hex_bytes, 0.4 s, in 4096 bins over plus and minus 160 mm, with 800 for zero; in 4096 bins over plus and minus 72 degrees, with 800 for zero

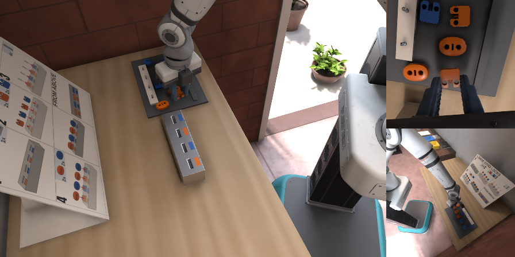R -70 621 629, -6 100 7, 85 1 53, 25. Base. Camera 664, -4 78 63, 100 5 0

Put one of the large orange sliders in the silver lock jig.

7FC7FB7D08157E8842DD6800800800
